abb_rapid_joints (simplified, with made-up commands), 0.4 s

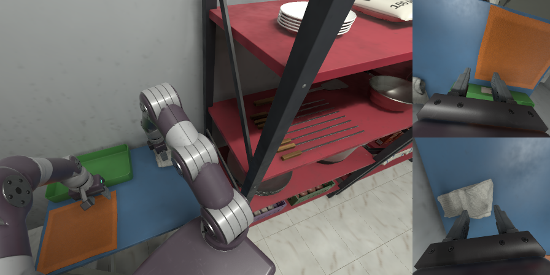R joints 8 54 -1 95 -5 31 -76, 514 -268 908, 3 -5 -100, -95 30 -4, 56. L joints -19 39 14 90 0 37 -4, 479 44 956, 0 0 -100, 39 92 0, 48. Torso joints 758. Base. Camera -1 -56 1630, 46 -46 -76, -71 -71 0
T_ROB_R: MoveAbsJ [8.5,54.1,-1.2,94.6,-5.4,30.6,-76.1], v10, fine, tool0;
T_ROB_R: g_MoveTo 56.0;
T_ROB_L: MoveAbsJ [-19.1,38.5,14.1,89.6,0.2,37.3,-4.2], v10, fine, tool0;
T_ROB_L: g_MoveTo 48.5;
Set_torso [757.5];
Set_base [0.0,0.0,0.0];

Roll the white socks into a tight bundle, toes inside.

T_ROB_R: MoveAbsJ [4.4,44.5,3.8,107.4,-22.1,17.7,-52.5], v150, fine, tool0;
T_ROB_L: MoveAbsJ [-19.0,38.8,14.0,89.4,0.2,37.3,-4.3], v10, fine, tool0;
Set_base [0.1,0.1,0.0];
